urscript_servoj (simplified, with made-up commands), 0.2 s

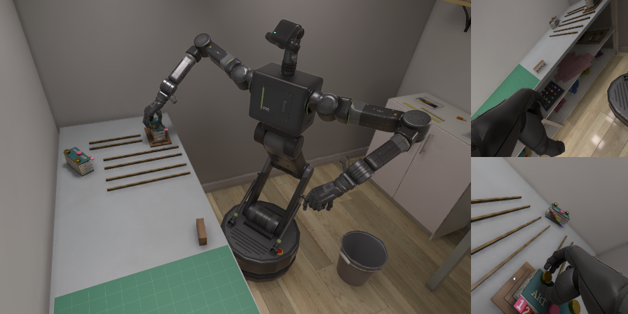R joints 48 110 -80 110 65 -24 42, 301 -581 922, -1 -1 -100, 94 -33 0, 30, tips 15 25 125, 24 69 126, 7 69 126, -10 41 66, -21 39 59. L joints 43 100 -59 118 115 -42 -44, 327 377 967, 0 0 -100, -64 77 0, 52, tips 15 -1 124, 15 -93 125, 6 -44 74, -9 -40 66, -21 -39 60. Torso joints 337. Base. Camera 1196 576 1811, -66 -45 -61, -60 80 6
right: servoj([0.8462, 1.9221, -1.4040, 1.9118, 1.1293, -0.4232, 0.7259])
right: rq_move(176)
right: set_thumb([0.015, 0.025, 0.125])
right: set_index([0.024, 0.069, 0.126])
right: set_middle([0.007, 0.069, 0.126])
right: set_ring([-0.010, 0.041, 0.066])
right: set_little([-0.021, 0.039, 0.059])
left: servoj([0.7554, 1.7425, -1.0258, 2.0609, 2.0032, -0.7394, -0.7678])
left: rq_move(116)
left: set_thumb([0.015, -0.001, 0.124])
left: set_index([0.015, -0.093, 0.125])
left: set_middle([0.006, -0.044, 0.074])
left: set_ring([-0.009, -0.040, 0.066])
left: set_little([-0.021, -0.039, 0.060])
set_torso([0.337])
set_base([0.000, 0.000, 0.0000])

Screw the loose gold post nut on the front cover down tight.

right: servoj([0.7539, 1.9271, -1.3525, 1.8405, 1.6165, -0.3110, 0.1196])
right: set_thumb([0.015, 0.024, 0.125])
right: set_index([0.024, 0.070, 0.126])
left: servoj([0.7552, 1.7434, -1.0261, 2.0618, 2.0034, -0.7388, -0.7679])
left: set_thumb([0.015, 0.000, 0.124])
set_base([0.000, 0.000, -0.0002])
